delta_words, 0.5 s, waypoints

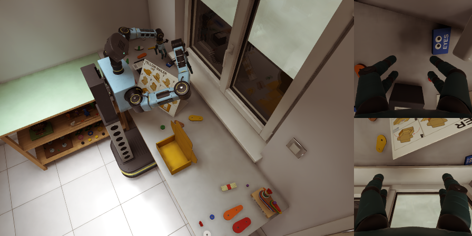R 52 1085 1165, 23 97 13, -49 0 87, 112, tips 18 -66 132, 19 66 131, -19 67 131, -19 -66 131. L -149 1358 1627, 0 100 0, 65 0 -76, 65, tips 19 41 131, 19 -41 131, -19 -41 131, -19 41 131. Base. Camera 2197, 0 83 56, 100 0 0

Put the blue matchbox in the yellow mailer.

R right 0i500500500m500500500r500500500 L right 3 down 24 near 11 ccw 1 open 1t500500500i500500500m500500500r500500500 B500500500
